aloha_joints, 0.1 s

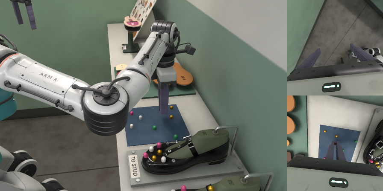R joints 49 70 -38 96 76 -102 59, 440 -462 47, 3 -2 -100, -65 -76 0, 10. L joints -43 123 35 78 116 -83 8, 484 471 139, 0 0 -100, 0 -100 0, 128. Torso joints 282. Camera -99 -832 522, 64 54 -55, 64 -76 0
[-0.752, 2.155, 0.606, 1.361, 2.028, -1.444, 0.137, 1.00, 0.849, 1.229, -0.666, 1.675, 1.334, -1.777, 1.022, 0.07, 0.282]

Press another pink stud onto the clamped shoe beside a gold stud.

[-0.752, 2.154, 0.606, 1.362, 2.028, -1.444, 0.137, 1.00, 0.729, 1.454, -0.617, 1.824, 1.433, -1.645, 1.024, 0.00, 0.282]
